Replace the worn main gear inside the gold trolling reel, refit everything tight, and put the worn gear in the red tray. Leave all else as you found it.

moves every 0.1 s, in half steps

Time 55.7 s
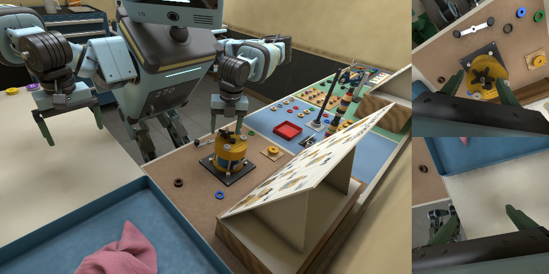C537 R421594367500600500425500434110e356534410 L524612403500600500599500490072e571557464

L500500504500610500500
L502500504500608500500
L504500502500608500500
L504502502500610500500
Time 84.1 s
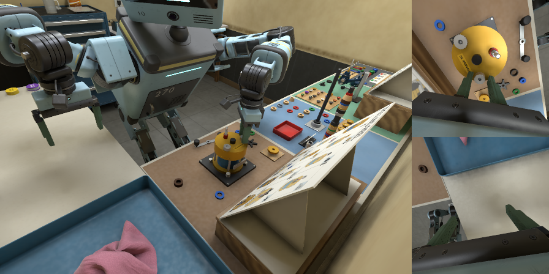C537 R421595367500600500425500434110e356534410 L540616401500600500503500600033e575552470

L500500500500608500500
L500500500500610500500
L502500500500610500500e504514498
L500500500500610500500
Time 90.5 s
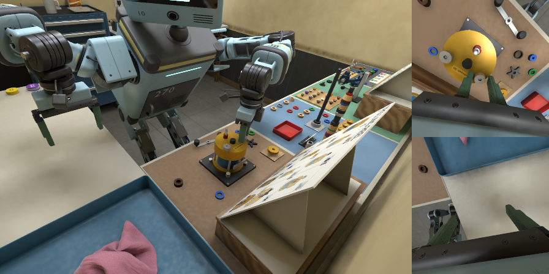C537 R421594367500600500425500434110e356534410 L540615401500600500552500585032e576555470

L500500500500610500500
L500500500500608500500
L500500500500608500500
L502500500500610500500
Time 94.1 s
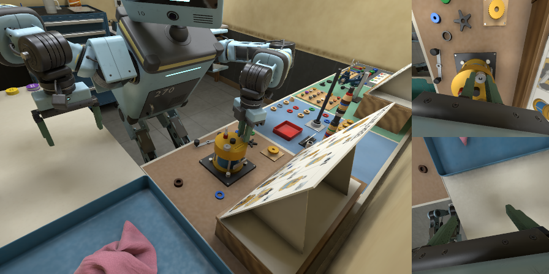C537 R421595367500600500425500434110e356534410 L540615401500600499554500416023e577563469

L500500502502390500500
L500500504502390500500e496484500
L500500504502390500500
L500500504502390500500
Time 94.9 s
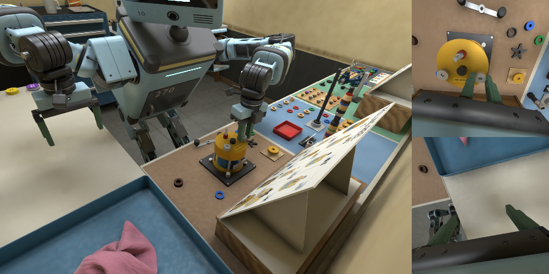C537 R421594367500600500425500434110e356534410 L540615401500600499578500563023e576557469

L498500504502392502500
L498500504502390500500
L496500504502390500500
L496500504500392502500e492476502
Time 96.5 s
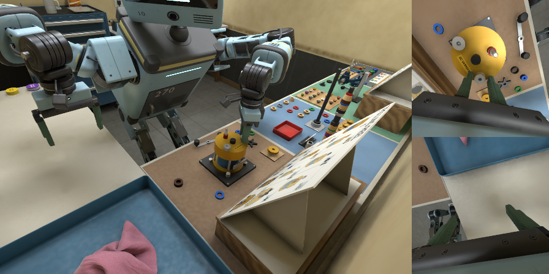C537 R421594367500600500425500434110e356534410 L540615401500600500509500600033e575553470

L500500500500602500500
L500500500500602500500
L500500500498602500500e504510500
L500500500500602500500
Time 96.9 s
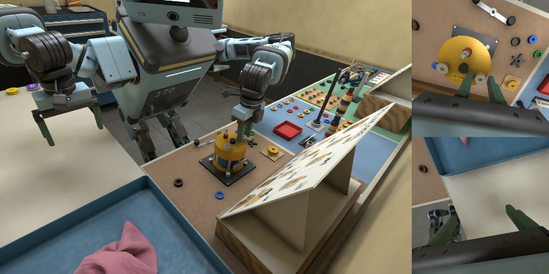C537 R421595367500600500425500434110e356534410 L540615401500600500570500571033e576556469

L500500500500602500500
L500500500500602502500
L500500500500602502500
L500502500500600500500e502508500
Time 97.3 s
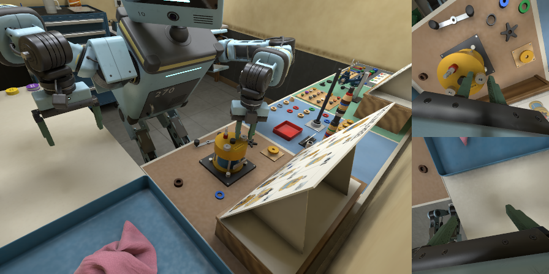C537 R421594367500600500425500434110e356534410 L540615401500600500600500492033e577560469

L500500500498602500500
L500500500498602500500
L500502500500600500500
L500500500500602500500
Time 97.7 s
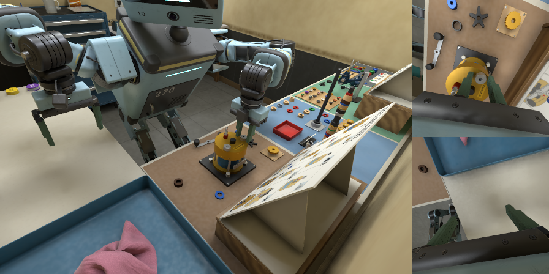C537 R421594367500600500425500434110e356534410 L540615401500600500565500424033e577562469

L500500500500602500500e500506498
L500500500500596500480
L500500500500560500500
L500500500500522500500
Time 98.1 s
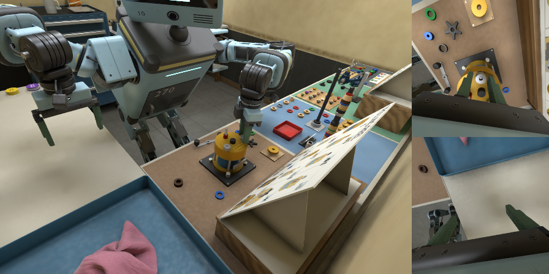C537 R421595367500600500425500434110e356534410 L540615401500600500515500401033e577564469

L500500500
L500500500500490500500
L500500500500454500500
L500500502500416500500
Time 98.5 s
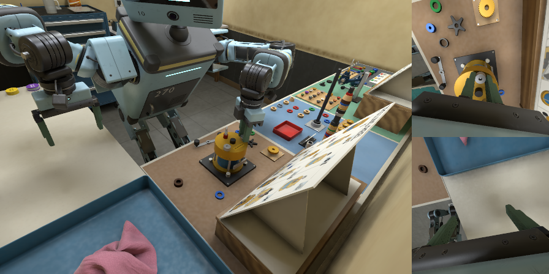C537 R421595367500600500425500434110e356534410 L540615401500600499537500407023e577564469

L500500502502400500500
L500500502502398500500e496484500
L500500502500396500500
L500500502500398500500
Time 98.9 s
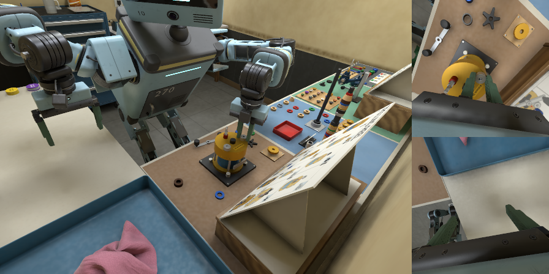C537 R421594367500600500425500434110e356534410 L540615401500600499592500461023e577561469

L500500502502398500500
L500500502502398500500
L498500502502396500500
L498500502502396500500e496480504
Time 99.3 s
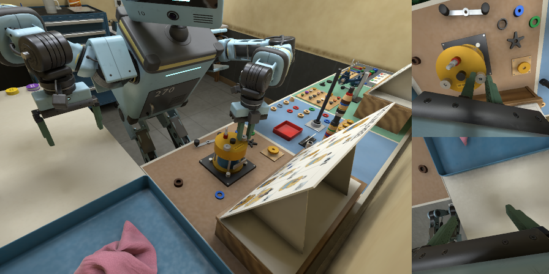C537 R421595367500600500425500434110e356534410 L540615401500600500593500537023e576559469

L498500502500398500500
L498500502500398500500
L498500502502398500500
L498500502502398500500
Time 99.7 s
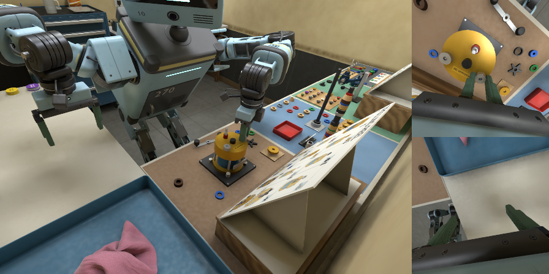C537 R421594367500600500425500434110e356534410 L540615401500600500540500592022e575555470

L498498502500396500500
L498496502500398500500
L498496502500398502500e492476502
L498496502502406502500
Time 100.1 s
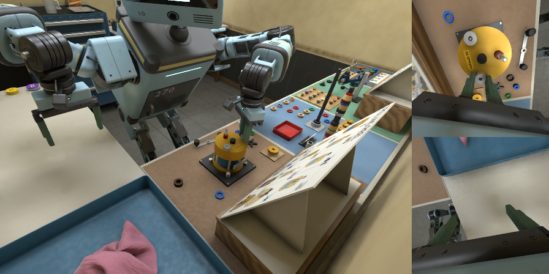C537 R421594367500600500425500434110e356534410 L540615401500600499473501596022e574551470

L498496502502440500500
hold
hold
hold
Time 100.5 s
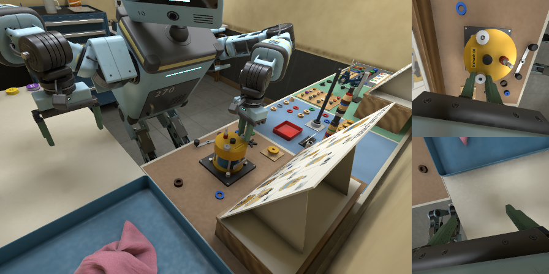C537 R421595367500600500425500434110e356534410 L540614401500600500448500586022e573549470

L500486502
L504476506500508500500
L515486521500522500500
L530506538500538500500
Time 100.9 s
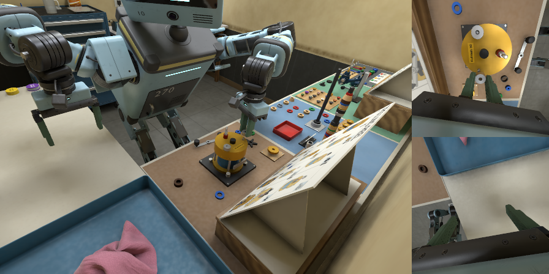C537 R421595367500600500425500434110e356534410 L542612404500600500458500591022e575548472

L546524550500560502500
L551534557500580502500
L549540559500592500500
L545540556500596498500e539528556
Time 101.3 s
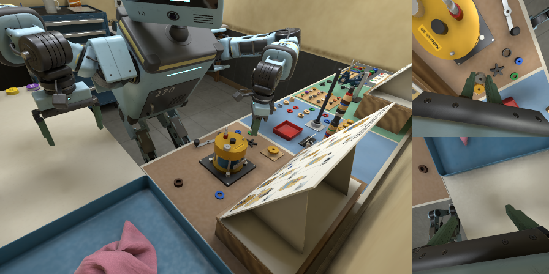C537 R421594367500600500425500434110e356534410 L553619417500600500519500598022e586555484

L543540552500598500500e533526554
L544540550500598500500
L544542550500598500500
L543546552500598500500
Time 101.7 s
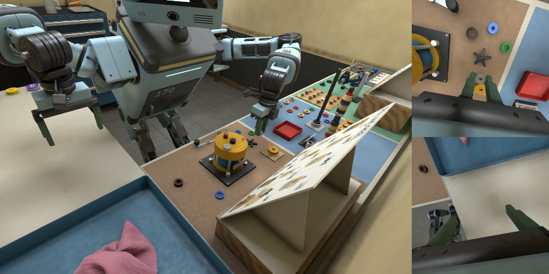C537 R421594367500600500425500434110e356534410 L562627427500600500575500566022e593562497

L545550552500592500500e521528557
L544554550500582500500
L532550538500560500500
L521542525500538500500
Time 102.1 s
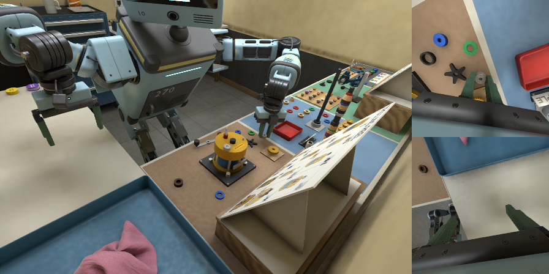C537 R421594367500600500425500434110e356534410 L571640438500600500600500509022e597569508

L509532512500518500500
L502524502500506500500
L500512500
hold
hold
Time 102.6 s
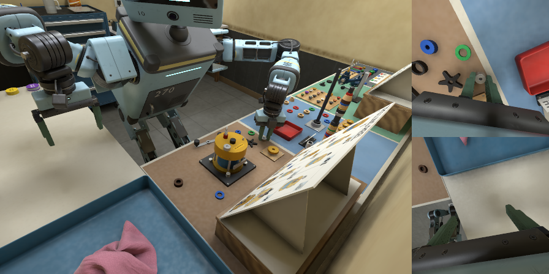C537 R421594367500600500425500434110e356534410 L572644439500600500600500503022e597571509

L500502500500500500512
hold
hold
hold
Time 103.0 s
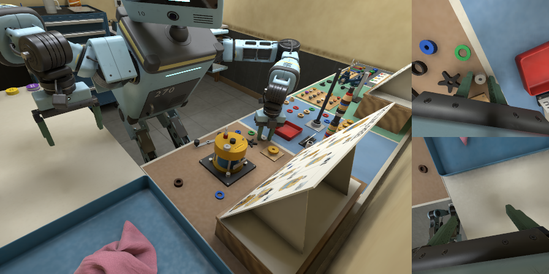C537 R421595367500600500425500434110e356534410 L572644439500600500600500503034e597571509

L500490500
L500472500
L498458496500506500500
L491454490500516500500
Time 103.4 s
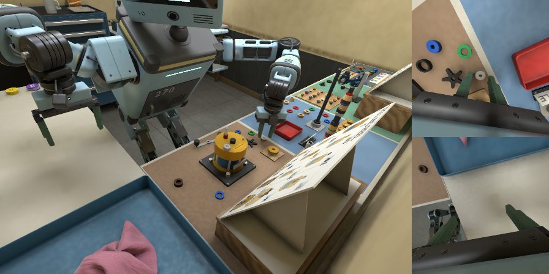C537 R421594367500600500425500434110e356534410 L572639438500600500600500501034e597569510

L479452477500536500500
L462448458500564500500e486472453
L453448448500586500500e481470439
L451452445500600500500e479476439
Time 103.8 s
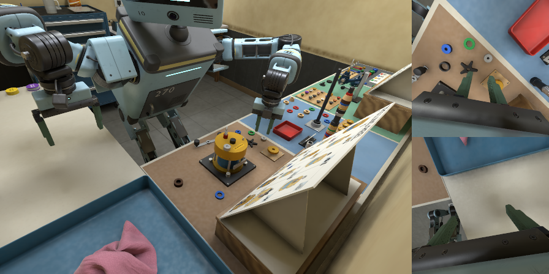C537 R421594367500600500425500434110e356533410 L564627430500600500591500458035e594564501

L453458448500606500500
L454464452500606500500
L456466452500606500500
L456468452500606500500e473492447
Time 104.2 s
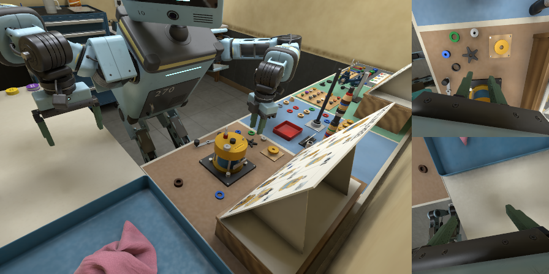C537 R421595367500600500425500434110e356533410 L554619419500600500532500405035e589562488

L456468454500606502500e471492448
L456470454500606500500e467494446
L456472452498606500500e465498446
L454474450498606502500e463498448
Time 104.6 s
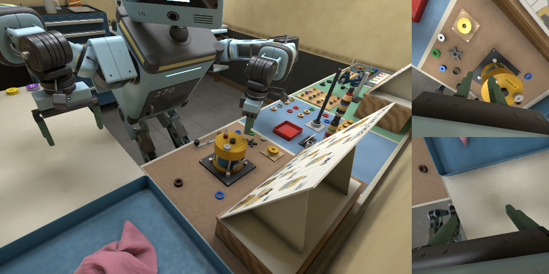C537 R421594367500600500425500434110e356534410 L544612408500600500452500412035e582560476

L453476448500606500500e457500446
L449476443500606500500e447494441
L445484441500602500500
L441494435498598500500
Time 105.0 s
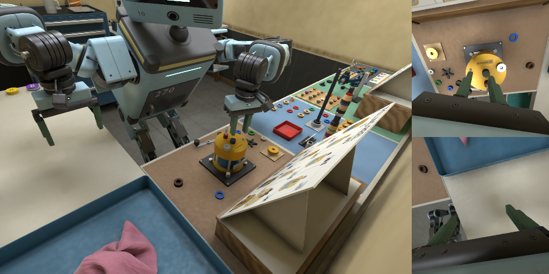C537 R421594367500600500425500434110e356534410 L533607396500600500404500473035e570560463

L451516445498580500500
L470534466500554500500
L489542485500530500500
L498536496
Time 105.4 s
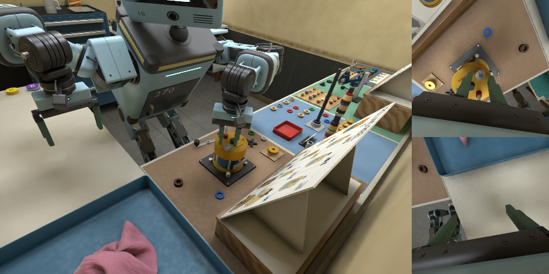C537 R421595367500600500425500434110e356534410 L525613388500600501401500517034e562564455

L498522500
hold
L500502500
hold
hold
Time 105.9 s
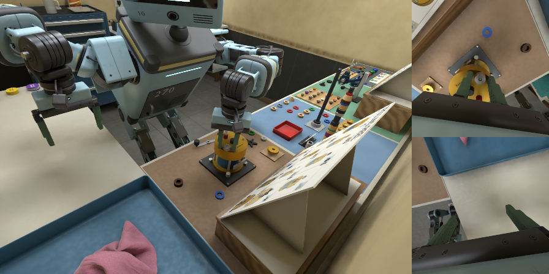C537 R421594367500600500425500434110e356534410 L525616388500600500402500518034e562566455

L500500500500500500478
hold
hold
hold
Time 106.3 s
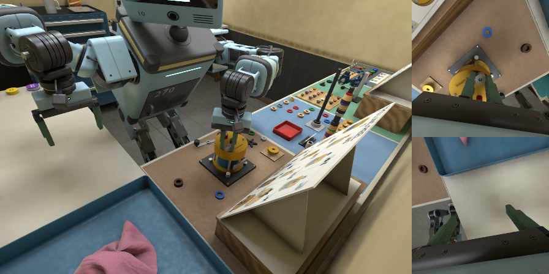C537 R421594367500600500425500434110e356534410 L525616388500600500402500517022e562566455

L500500500500476500500
L500500500500432500500
L500500500500400500500
L500500500500392500500
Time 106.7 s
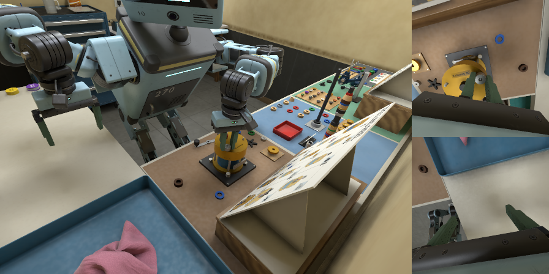C537 R421594367500600500425500434110e356534410 L525616388500600500407500463022e562565455

L500500500500390500500
L500500500500390500500e500486502
L500500500500390500500
L500500500500392500500
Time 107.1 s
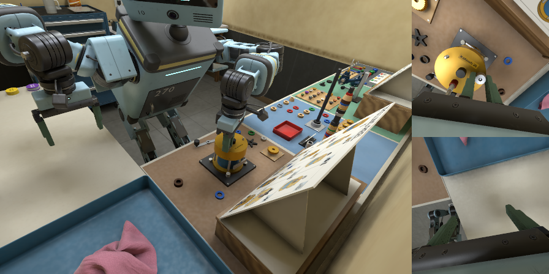C537 R421594367500600500425500434110e356533410 L525616388500600500465500406022e562563455

L500500500500392500500
L500500500500390500500
L500500500502390500500e496484502
L500500500502390500500
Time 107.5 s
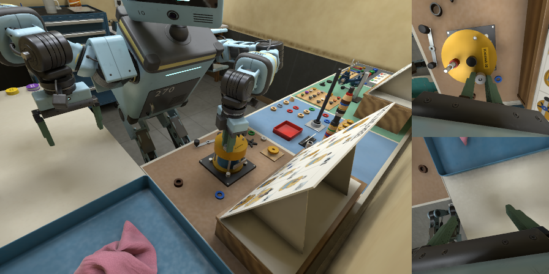C537 R421595367500600500425500434110e356533410 L525616388500600500546500411022e562561456

L500500500500390500500
L500500500500390500500
L500500500502392500500
L500500500502392500500
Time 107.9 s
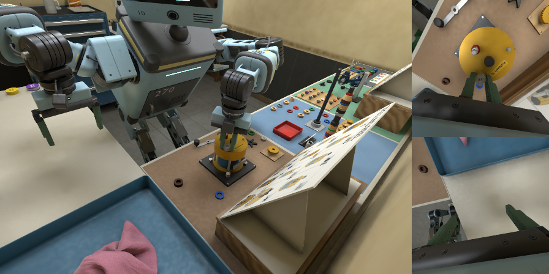C537 R421594367500600500425500434110e356533410 L525616388500600500597500474022e561558456

L500500500500390500500
L500500500500390500500e492480500
L500500500502390500500
L500500500502390500500
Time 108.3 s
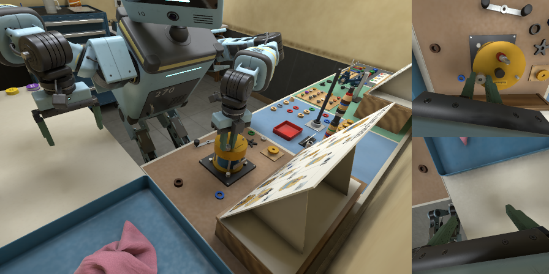C537 R421594367500600500425500434110e356534410 L525616388500600500584500555022e560555456

L500500500500390500500
L500500500500390498500
L500500500500390498500
L500500500502392500500
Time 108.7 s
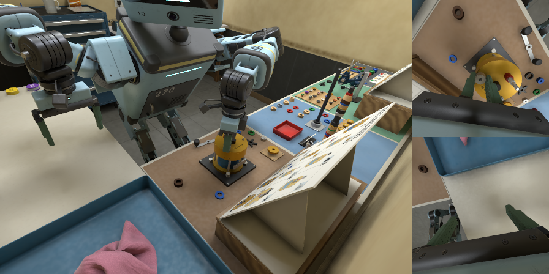C537 R421594367500600500425500434110e356534410 L525616388500600500515500599022e559551457

L500500500502392500500
L500500500500390500500e486474501
L500500500500414500500
L500500500502460500500
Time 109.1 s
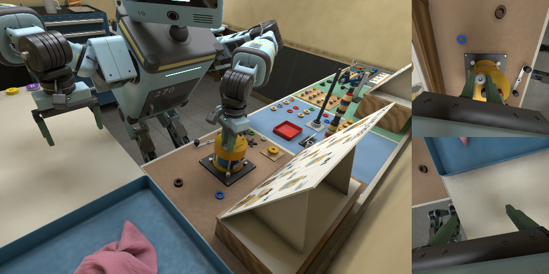C537 R421594367500600500425500434110e356534410 L525616388500600500449500586022e557547457

hold
L500500500500500500500
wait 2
L500500500500502500511
L500500500500510500500
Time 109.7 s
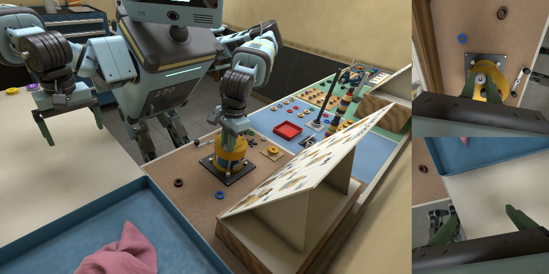C537 R421595367500600500425500434110e356534410 L525616388500600500448500586029e556547457

L500500500500548500500
L502500500500588500500
L502500500500606500500
L500500500500610500500
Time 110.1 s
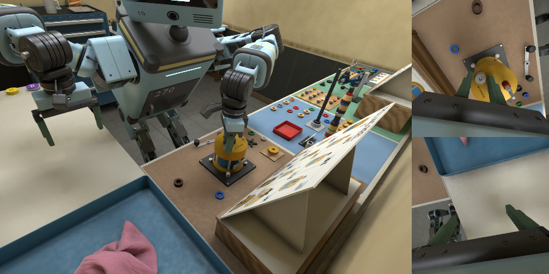C537 R421594367500600500425500434110e356534410 L526616388500600500501500600033e558550457

L500500500500610500500
L500500500500610500500
L500500500498610500500
L500500500498610500500e506510500
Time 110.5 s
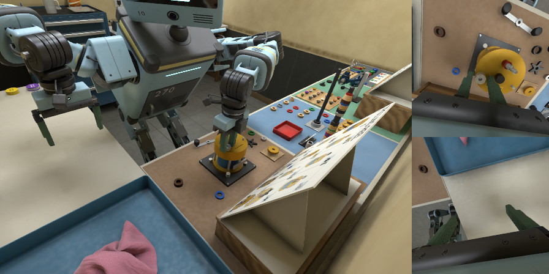C537 R421594367500600500425500434110e356534410 L525616388500600500576500565033e560554456

L500500500500608500500
L500500500500608500500
L500500500500610500500
L500500500500610500500
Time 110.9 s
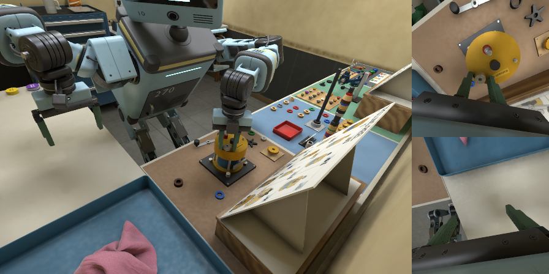C537 R421594367500600500425500434110e356534410 L525616388500600500599500488033e561557456

L500500500500608500500
L500502500500608500500
L500500500500610500500e502506500
L500500500500610500500
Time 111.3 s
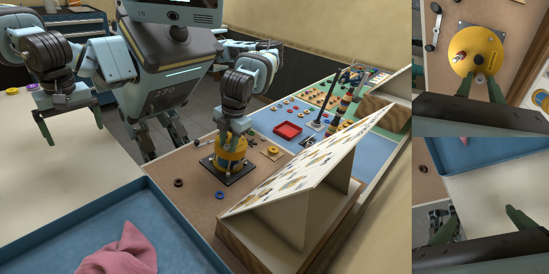C537 R421594367500600500425500434110e356534410 L525616388500600500566500425033e562560456

L500500500500610502500
L500500500500610502500
L500500500500610500500
L500500500500610500500
